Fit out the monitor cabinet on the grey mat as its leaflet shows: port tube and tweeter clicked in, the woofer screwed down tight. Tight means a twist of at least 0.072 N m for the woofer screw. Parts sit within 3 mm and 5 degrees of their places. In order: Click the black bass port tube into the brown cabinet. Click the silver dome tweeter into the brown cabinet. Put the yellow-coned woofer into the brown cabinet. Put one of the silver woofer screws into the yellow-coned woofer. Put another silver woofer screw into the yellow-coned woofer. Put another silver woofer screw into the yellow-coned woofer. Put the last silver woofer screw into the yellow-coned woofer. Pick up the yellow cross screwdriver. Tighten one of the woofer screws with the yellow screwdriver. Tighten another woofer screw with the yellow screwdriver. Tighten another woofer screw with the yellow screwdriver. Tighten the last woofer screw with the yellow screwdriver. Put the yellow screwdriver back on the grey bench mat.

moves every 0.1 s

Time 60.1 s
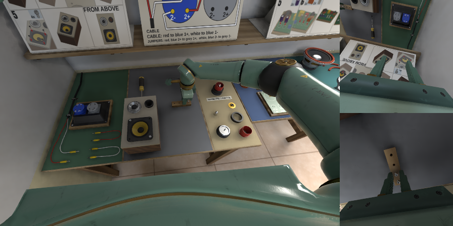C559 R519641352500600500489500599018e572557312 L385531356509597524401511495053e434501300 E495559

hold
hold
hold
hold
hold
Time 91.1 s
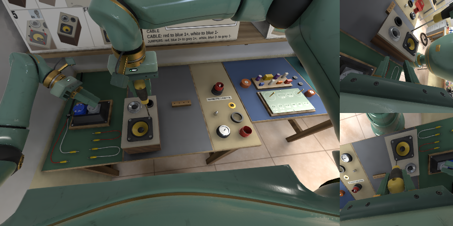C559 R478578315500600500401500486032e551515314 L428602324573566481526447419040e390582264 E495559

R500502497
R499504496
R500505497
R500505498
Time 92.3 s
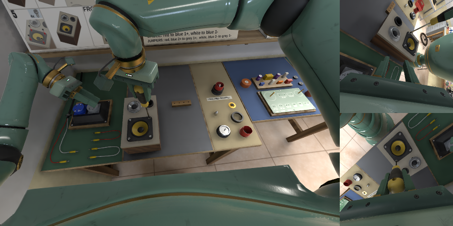C559 R478580313500600501409500540032e550519315 L428602324573566481526447419040e390581264 E495559

R499502501500562501500
R500502501500562501500
R500502501500561501500
R500502501500557501500e500515501
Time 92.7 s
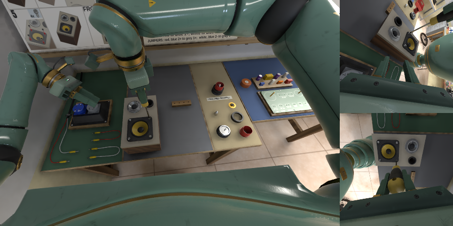C559 R478580314500600500474500597032e550523316 L428601324573566481526447419040e390581264 E495559

R500502501500537500500
R500502500500515500500
hold
hold
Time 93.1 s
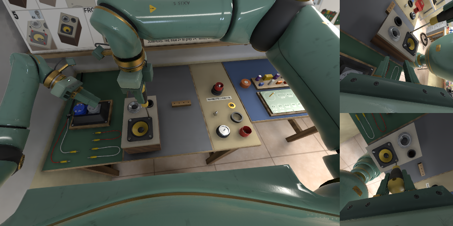C559 R478581314500600501507499600032e550527316 L428603324573566481526447419040e390582264 E495559

R501502500500504500500
R501501500500522500500
R502500501500542500500
R502500501500552500500e501515501
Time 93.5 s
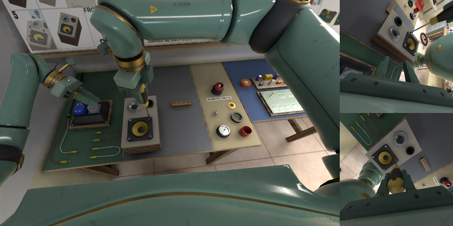C559 R478581314500600500536500593032e550528316 L428602324573566481526447419040e390582264 E495559

R502500501500553500500
R502500500500553500500
R502500500500554500500
R502500499500554499500
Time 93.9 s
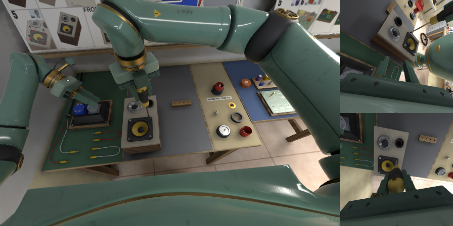C559 R478581315499600500591500540032e551534316 L428602324573566481526447419040e390582264 E495559

R502500499500554499500e497516499
R502500499500553499500
R502500499499553500500e499508499
R502500498499554500500e501500500
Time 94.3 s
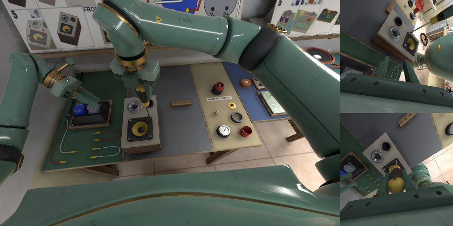C559 R479581315500600500593500464032e550540316 L428602324573566481526447419040e390582264 E495559

R501500498499553499500
R501500498499553499500e499501500
R501500498499553500500e500498500
R501500497500554500500e501498500
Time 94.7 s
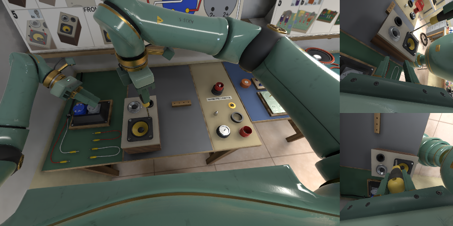C559 R479581314500600500541500409032e550540316 L428602324573566481526447419040e390582264 E495559

R500500497499550500500
R500500498499532500500e499502500
R500500499499512500500
hold
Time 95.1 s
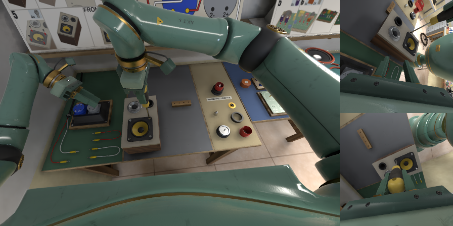C559 R479581314500600500494500400032e550540316 L428602324573566481526447419040e390582264 E495559

hold
R499498499
R499496500499496500500
R499496500499475500500
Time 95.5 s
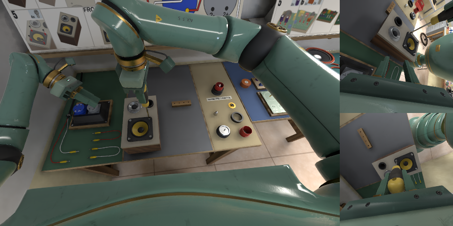C559 R479580314500600500500500400032e550539316 L428602324573566481526447419040e390582264 E495559

R500498501500453500500
R500499501500442500500
R500499501500439500500
R500499501500439501500
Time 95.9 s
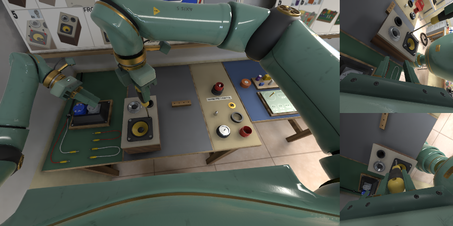C559 R479580314501600500567499426032e550532316 L428602324573566481526447419040e390582264 E495559

R500499501500439501500
R500499500500439500500e500488499
R499498500500439500500
R499499499500439500500
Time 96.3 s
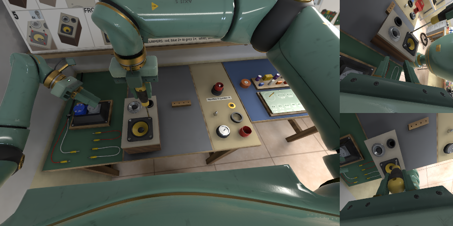C559 R478580315500600500599500516032e551527316 L428603324573566481526447419040e390582264 E495559

R499499499501439500500
R499499499500439501500
R499499499500439500500
R499499499500439500500
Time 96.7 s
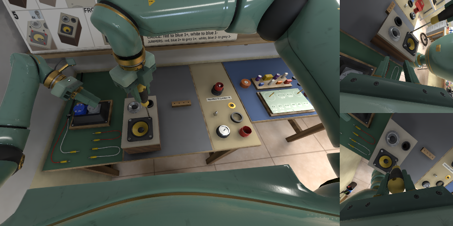C559 R478580314500600500549499587032e550521315 L428603324573566481526447419040e390582264 E495559

R499499499500438500500e499493499
R500499498500439500500
R500499498500439500500
R500498498500439500500
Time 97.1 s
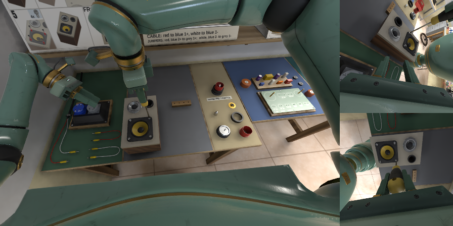C559 R478580314500600500463500593032e550517314 L428602324573566481526447419040e390582264 E495559

R501499498500439500500
R501499498500439500500
R501500499500439500500
R501501498500439499500
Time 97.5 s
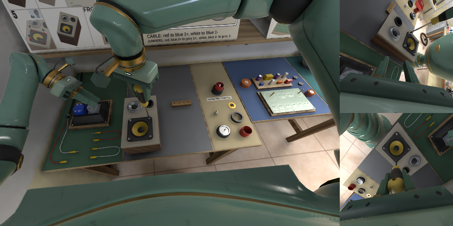C559 R478580313499600500404499529032e550513313 L428602324573566481526447419040e390582264 E495559

R502502498500447499500
R500502499500487500500
R500502500500531500500
R499502501500553500500e500511503 Le501500500
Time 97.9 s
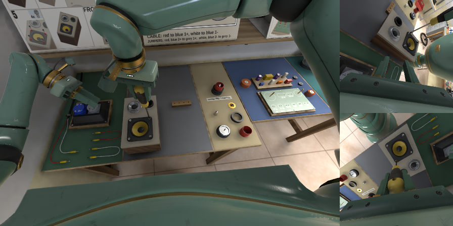C559 R478581313500600500404500529032e549512313 L428602324573566481526447419040e390582264 E495559

R499501501500557501500
R500500501500558501500
R500500501500559501500
R500500501500559500500
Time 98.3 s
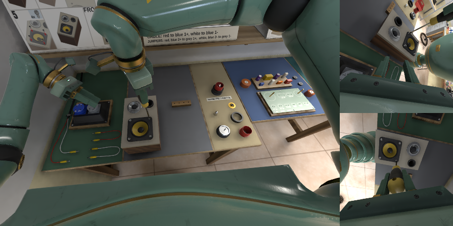C559 R478581314500600500458500591031e550516314 L428602324573566481526447419040e390582264 E495559

R500500501500558500500
R500501501500558500500
R501501501500558500500e501512502
R501501501500558500500
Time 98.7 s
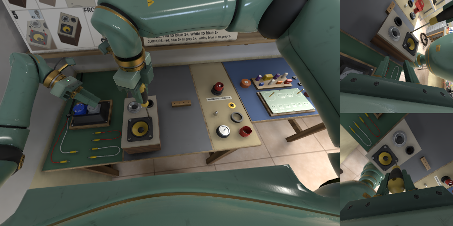C559 R478581314500600500531500595031e550520315 L428602324573566481526447419040e390582264 E495559

R502501501500558500500
R502501500500558500500
R502501500500558500500e501515502
R502501499500558500500
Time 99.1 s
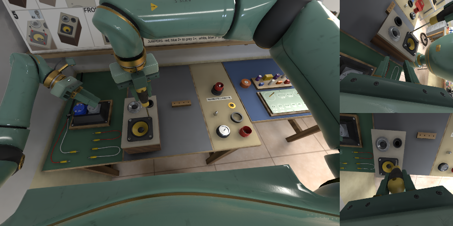C559 R478581315500600500595500530031e551525316 L428602324573566481526447419040e391582264 E495559

R502501499499558500500
R501501499499558500500
R501501499499558500500
R501501498500558500500
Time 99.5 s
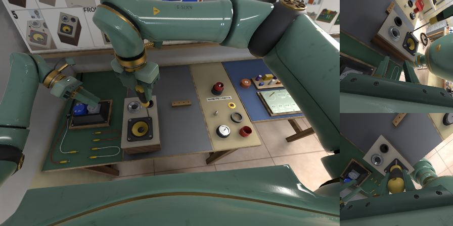C559 R479581315500600500591500458031e551530316 L428602324573566481526447419040e390582264 E495559

R501501498500558500500e499518500
R500501498499558500500
R500501498499558500500
R500501498500558501500
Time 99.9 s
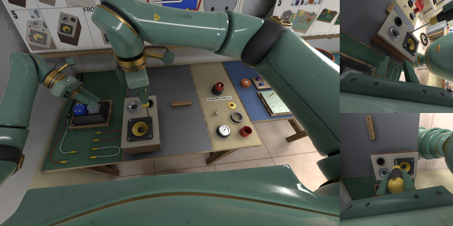C559 R479581314501600500528500404031e550536316 L428602324573566481526447419040e390582264 E495559

R500501498500554501500
R500501499499534501500
R499501499499513501500
hold
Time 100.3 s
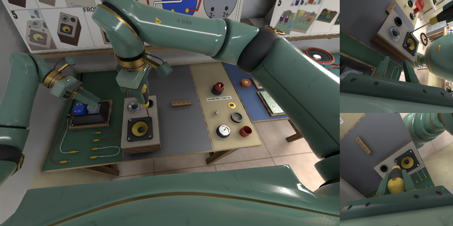C559 R479581314501600500476500403031e549540316 L428602324573566481526447419040e390582264 E495559

hold
R500498499
R500495499500495501500
R500495499500475501500
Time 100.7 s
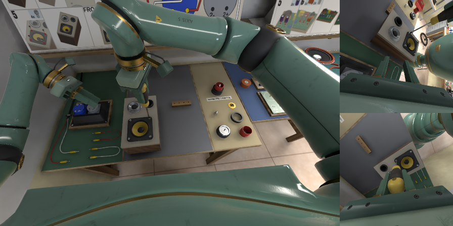C559 R479580314500600500479500402032e550540316 L428602324573566481526447419040e390582264 E495559

R500497500500452500500
R500499501500441500500e502486501
R500499502500439500500
R500499501500439500500
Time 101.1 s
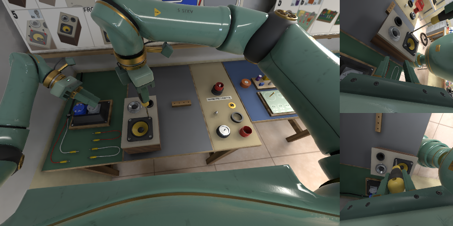C559 R479580314500600500553500415032e550534316 L428602324573566481526447419040e390582264 E495559

R500499501500439500500
R500499501500439500500
R500499500500439500500
R499499500500439501500
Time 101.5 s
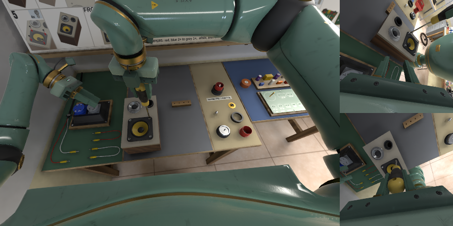C559 R478580315501600500600499500032e551527316 L428602324573566481526447419040e390582264 E495559

R498499500500439501500e500490499
R499499499500439500500
R499499499500439500500
R499499499500439500500
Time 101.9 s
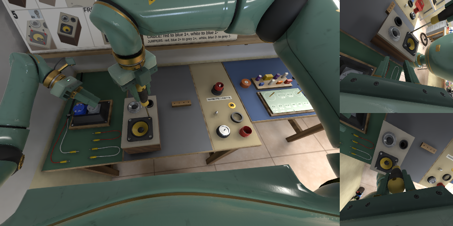C559 R478580315500600500563500578032e550522315 L428602324573566481526447419040e390582264 E495559

R499499499500439500500
R499499498500439500500
R500499498500439501500e500494499
R500499498500438500500
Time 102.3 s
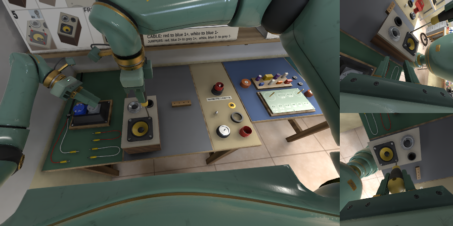C559 R478580314500600500479500598032e550517315 L428602324573566481526447419040e390582264 E495559

R501499498500439500500
R501499498500439500500
R501500497500439500500
R501501498500439500500
